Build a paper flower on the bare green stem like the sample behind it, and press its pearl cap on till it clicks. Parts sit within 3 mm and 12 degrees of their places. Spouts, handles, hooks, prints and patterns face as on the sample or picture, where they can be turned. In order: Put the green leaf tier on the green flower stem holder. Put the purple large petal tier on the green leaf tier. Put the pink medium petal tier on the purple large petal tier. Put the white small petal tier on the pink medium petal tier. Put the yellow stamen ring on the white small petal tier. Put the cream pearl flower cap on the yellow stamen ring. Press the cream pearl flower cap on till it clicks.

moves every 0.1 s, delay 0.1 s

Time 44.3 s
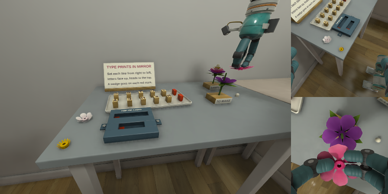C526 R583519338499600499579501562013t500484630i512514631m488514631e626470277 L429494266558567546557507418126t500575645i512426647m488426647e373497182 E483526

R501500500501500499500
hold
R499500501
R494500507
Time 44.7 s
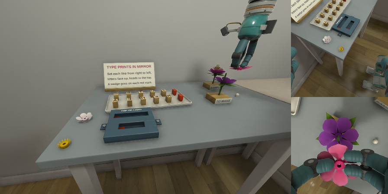C526 R583519338500600500579500562013t500484630i512514631m488514631e626470277 L429494266558567546557507418126t500575645i512426647m488426647e373497182 E483526

R490501513
R489503514
R491505512
R495506507
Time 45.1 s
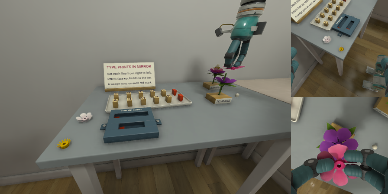C526 R579520343500600500579500562013t500484630i512514631m488514631e621474283 L429494266558567546557507418126t500575645i512426647m488426647e373497182 E483526

R498507503
R500506500
R500506500
R500505500
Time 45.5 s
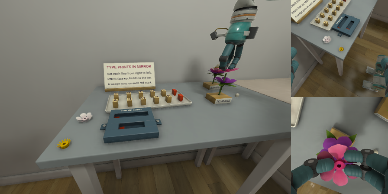C526 R578522345500600500579500562013t500484630i512514631m488514631e620475283 L429494266558567546557507418126t500575645i512426647m488426647e373497182 E483526

R500506500
R500509500
R500513500
R500514500
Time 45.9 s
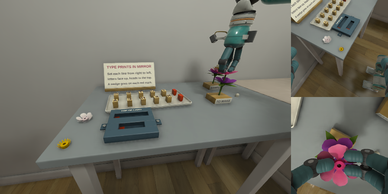C526 R578526345500600500579500562013t500484630i512514631m488514631e620476283 L429494266558567546557507418126t500575645i512426647m488426647e373497182 E483526

R500513500
R500508500
hold
hold
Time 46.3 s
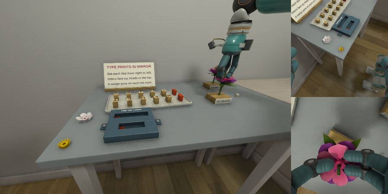C526 R578530345500600500579500562013t500484630i512514631m488514631e620478283 L429494266558567546557507418126t500575645i512426647m488426647e373497182 E483526

Rt500504498i500497498m500498499
Rt500501500i500499500m500499500
Rt500499500i500501500m500501500
Rt500498500i500502500m500502500
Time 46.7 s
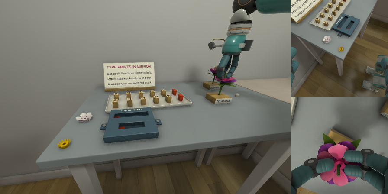C526 R578530345500600500579500562013t500484630i512514631m488514631e621478283 L429494266558567546557507418126t500575645i512426647m488426647e373497182 E483526

Rt500496500i500504500m500504500
Rt500495500i500505500m500505500
hold
Rt500498500i500502500m500502500
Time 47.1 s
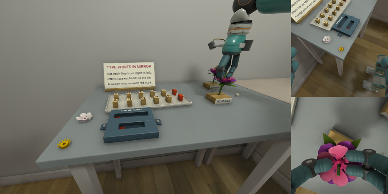C526 R578530345500600500579500562021t500480630i512518631m488518631e621478283 L429494266558567546557507418126t500575645i512426647m488426647e373497182 E483526

hold
R500498500
R500496500
R500494500
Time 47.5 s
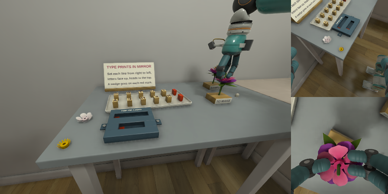C526 R578530345500600500579500562023t500479630i512519631m488519631e621477283 L429494266558567546557507418126t500575645i512426647m488426647e373497182 E483526

R500494500t500501500
R500492500
R499489500t500505500i500496500m500497500
R495482499500499500500t500503499i500498499m500498499
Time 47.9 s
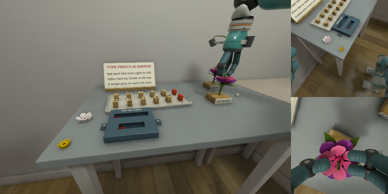C526 R578526344500600500579500562023t500479630i512519631m488519631e620476283 L429494266558567546557507418126t500575645i512426647m488426647e373497182 E483526

R489478497500497500500t500503500i500497500m500497500
R475482493500493500500t500501499i500499499
R460489488500488500500t500501500i500499500
R452495486499485500500t500501499i500498499e481502515
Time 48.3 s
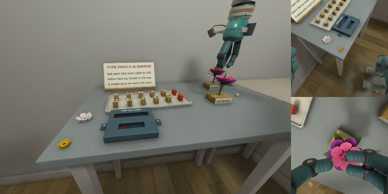C526 R570519342500600500574499568016t500483629i512516630m488516630e617475286 L429494266558567546557507418126t500575645i512426647m488426647e373497182 E483526

R449498485499484500500t500499500i500500501e478500517
R449501485500482500500t500501500i500499500e476501517
R448504484500480501500e475499518
R448503485500478501500e472499517
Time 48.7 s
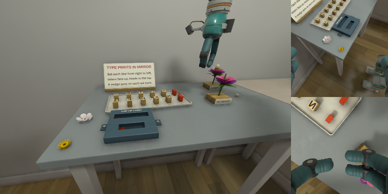C526 R548519336501600500554499584016t500483629i512516631m488516631e606475294 L429494266558567546557507418126t500575645i512426647m488426647e373498182 E483526

R449505485499478500500
R449505486500477501500
R450508485500477501500t500499500e466500515
R449507485500476501500e463497514
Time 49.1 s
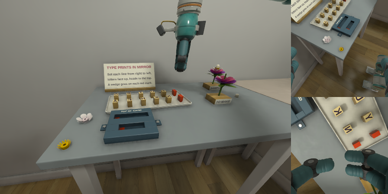C526 R526521330500600500522500598014t500484629i512515630m488516631e592477301 L429494266558567546557507418126t500575645i512426647m488426647e373498182 E483526

R449507485500476500500e459501512
R449508486500477501500
R449509486500477501500
R449510485500478501500
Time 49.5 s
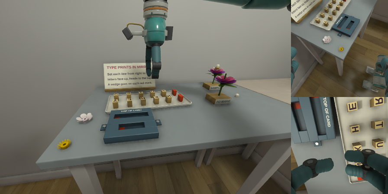C526 R503524323500600500487500599015t500483629i512515630m488516631e573478306 L429494266558567546557507418126t500575645i512426647m488426647e373498182 E483526

R450511485500479500500
R450512486500480500500
R450512486500481501500
R450514485500483501500
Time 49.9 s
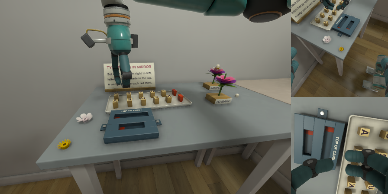C526 R481529317501600499456501590015t500483629i512515630m488516631e552479305 L429494266558567546557507418126t500575645i512426647m488426647e373498182 E483526

R452516486501485501500
R455519487501489501500
R462520489500493501500
R475519492500496501500
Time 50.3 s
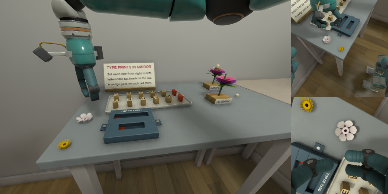C526 R461536311500600500439500579015t500483629i512515630m488516631e533482300 L429494266558567546557507418126t500575645i512426647m488426647e373498182 E483526

R487516496
R496509499
R499504500500500500500
hold
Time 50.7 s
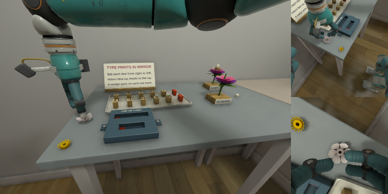C526 R456542310500600500437500578015t500483629i512515630m488516631e530483298 L429494266558567546557507418126t500575645i512426647m488426647e373498182 E483526

hold
R504507502
R507514504
R506519504
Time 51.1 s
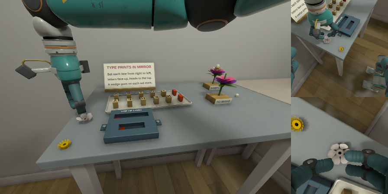C526 R457544310500600500437500578015t500483629i512515630m488516631e531485298 L429494266558567546557507418126t500575645i512426647m488426647e373498182 E483526

R502519502500499500500
R500517500
R500511500
R500505500
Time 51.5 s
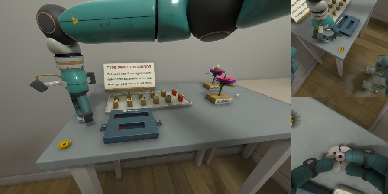C526 R458552311500600500436500577015t500483629i512515630m488516631e531488298 L429494266558567546557507418126t500575645i512426647m488426647e373498182 E483526

hold
hold
Rt500505500i500495500m500495500
hold
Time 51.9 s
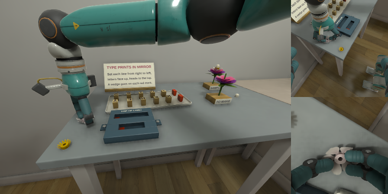C526 R458552311500600500436500577015t500483629i512515630m488515631e531489298 L429494266558567546557507418126t500575645i512426647m488426647e373498182 E483526

Rm500495500
Rt500499500i500499500m500499500
Rt500501499i500498499m500499499
hold
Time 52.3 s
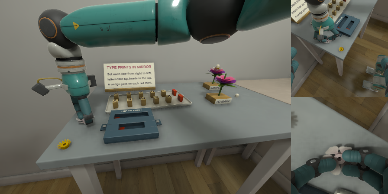C526 R458552311500600500436500577008t500486629i512512631m488511630e531489298 L429494266558567546557507418126t500575645i512426647m488426647e373498182 E483526

Rt500503499i500497499m500498499
hold
hold
R500495500
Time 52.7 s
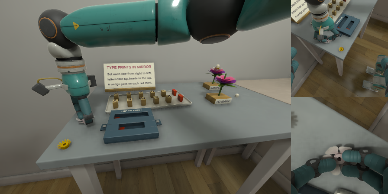C526 R458552311500600500436500577007t500487629i512512631m488509629e531489298 L429494266558567546557507418126t500575645i512426647m488426647e373498182 E483526

R501488500i500496498
R502477501500503500500t500503499e504492504
R506468502500506500500e508489506
R517462504500509500500
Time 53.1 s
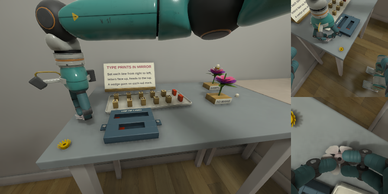C526 R458545311500600500439500579006t500487630i512512631m488509629e533485299 L429494266558567546557507418126t500575645i512426647m488426647e373498182 E483526

R528459507500512500500
R538464509500515499500
R544471510500517499500
R548478510499518500500
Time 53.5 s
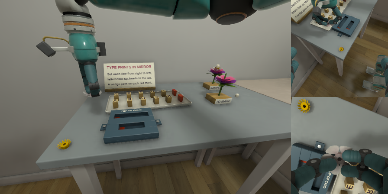C526 R472529314500600501455499590006t500487630i512512631m488509629e549478305 L429494266558567546557507418126t500575645i512426647m488426647e373498182 E483526

R551483511499519500500
R552487512499520499500
R552489512499521499500e548491500
R553492512500522499500e550486497
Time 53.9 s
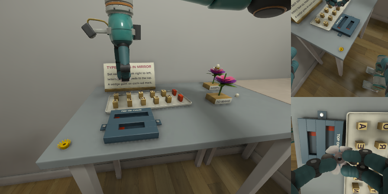C526 R494522319500600500484500599006t500487630i512512631m488509629e570475306 L429494266558567546557507418126t500575645i512426647m488426647e373498182 E483526

R553494512500522499500e549488493
R553495512499522499500e547492489
R553496512499522500500
R553497512500521500500
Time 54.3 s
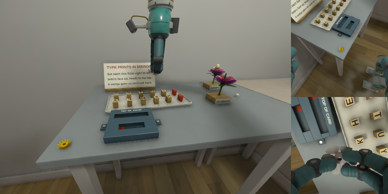C526 R517519324500600500517500599006t500487630i512512631m488509629e591471302 L429494266558567546557507418126t500575645i512426647m488426647e373497182 E483526

R553499511500521499500
R553499512500520499500
R553499512500519499500
R554499512500519499500
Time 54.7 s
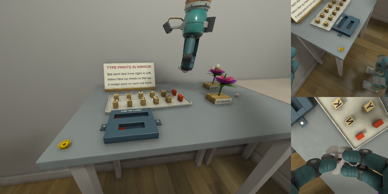C526 R541518329500600500547500589006t500487630i512512631m488509629e609468293 L429494266558567546557507418126t500575645i512426647m488426647e373498182 E483526

R554501512500517500500
R553501513500515500500
R552501512500514500500
R550502512500511500500
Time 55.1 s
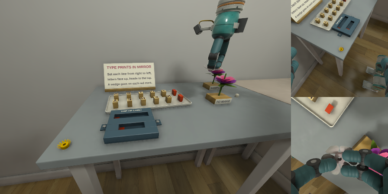C526 R564519334500600500567500574006t500487630i512512631m488509629e621464282 L429494266558567546557507418126t500575645i512426647m488426647e373498182 E483526

R546502511500507500500
R534502508500504499500
R523502505
R511501502
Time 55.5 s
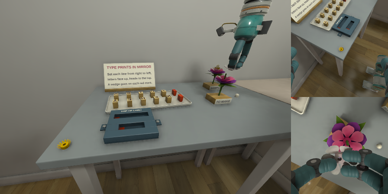C526 R582519338500600500574500567006t500487630i512512631m488509629e626461277 L429494266558567546557507418126t500575645i512426647m488426647e373498182 E483526

hold
hold
hold
R495501506500497500500
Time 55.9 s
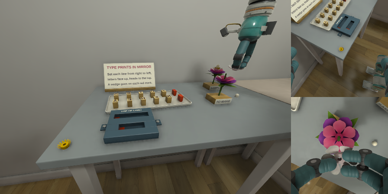C526 R584520338500600500574500567006t500487630i512512631m488509629e626461276 L429494266558567546557507418126t500575645i512426647m488426647e373498182 E483526

R490502510500496500500
R491505509500497500500
R495507506500498500500
R498507503
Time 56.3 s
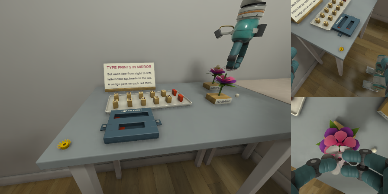C526 R580521342500600500571500571006t500487630i512512631m488509629e623464280 L429494266558567546557507418126t500575645i512426647m488426647e373498182 E483526

R499506501
R500506500
R500506499
R500507499
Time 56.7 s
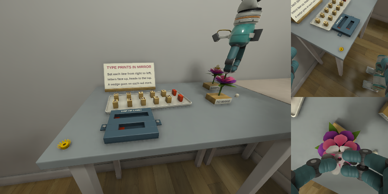C526 R580524342500600500571500571006t500487630i512512631m488509629e623465280 L429494266558567546557507418126t500575645i512426647m488426647e373498182 E483526

R500508500
R500510500
R500511500
R500507500
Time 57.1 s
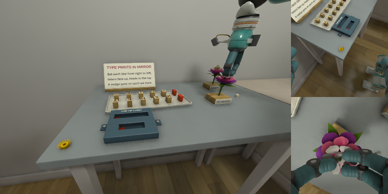C526 R580528342500600500571500571006t500487630i512512631m488509629e623466281 L429494266558567546557507418126t500575645i512426647m488426647e373498182 E483526

R500503500
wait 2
Rt500502499i500497499
Rt500501500i500499500
Rt500499500i500501500m500501500
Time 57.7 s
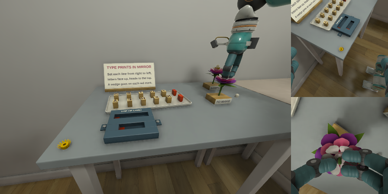C526 R580529342500600500571500571006t500487630i512512631m488509629e623467281 L429494266558567546557507418126t500575645i512426647m488426647e373498182 E483526

Rt500497500i500503500m500503500
Rt500496500i500504500m500504500
Rt500495500i500505500m500506500
Rm500505501
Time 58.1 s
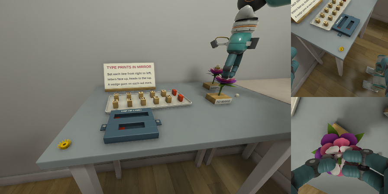C526 R580529342500600500571500571011t500485630i512514631m488511629e623467281 L429494266558567546557507418126t500575645i512426647m488426647e373498182 E483526

Rm500504501
Rm500503501
hold
R500499500
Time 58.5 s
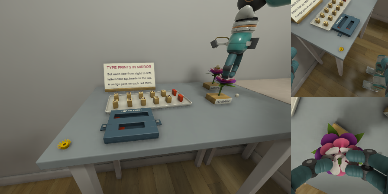C526 R580529342500600500571500571018t500482630i512517631m488516630e623467281 L429494266558567546557507418126t500575645i512426647m488426647e373498182 E483526

R500497500
R500496500
R500495500
R500494500
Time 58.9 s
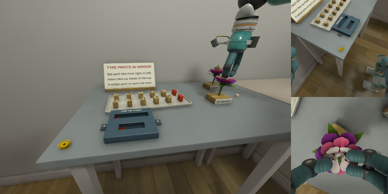C526 R580528342500600500571500571018t500482630i512517631m488517630e623466281 L429494266558567546557507418126t500575645i512426647m488426647e373498182 E483526

R500491500
R498487499t500496500i500504500m500505501
R489483495500501500500t500494500i500506500m500506501
R478483490500504500500
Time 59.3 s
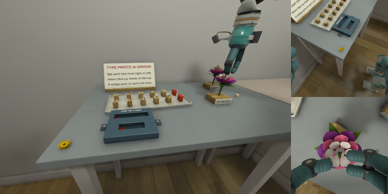C526 R579523342500600500571500570021t500480630i512519631m488518630e623464281 L429494266558567546557507418126t500575645i512426647m488426647e373498182 E483526

R465488484500507500500
R455493480500508500500m500502500
R451497478499510500500
R450500477499512500500
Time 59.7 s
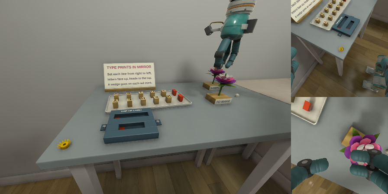C526 R563518335500600500578499563030t500476630i512523631m488523631e618466286 L429494266558567546557507418126t500575645i512426647m488426647e373498182 E483526

R450502477500512501500
R451504477500513501500
R451504478499514500500
R450505478499515500500
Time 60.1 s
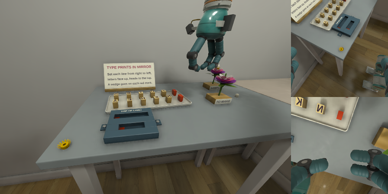C526 R541519325500600500588500547031t500476630i512523631m488523631e607470294 L429494266558567546557507418126t500575645i512426647m488426647e373498182 E483526

R450506478499515500500
R451507478500515500500e462508518
R451507477500515500500
R451507478500515501500
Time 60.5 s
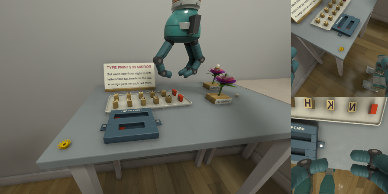C526 R519522315501600500597499526031t500476630i512523631m488523631e590475302 L429494266558567546557507418126t500575645i512426647m488426647e373498182 E483526

R451508478499515501500
R451509478499515500500
R451509478500515500500
R451510478500514500500
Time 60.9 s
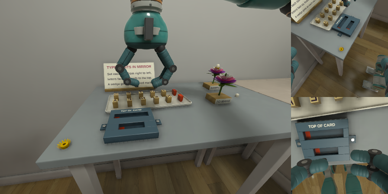C526 R498525306500600500600500504031t500476630i512523631m488523631e569479306 L429494266558567546557507418126t500575645i512426647m488426647e373497182 E483526

R451511478500512500500
R451513478500512500500
R452514478500511501500
R453515479500509501500
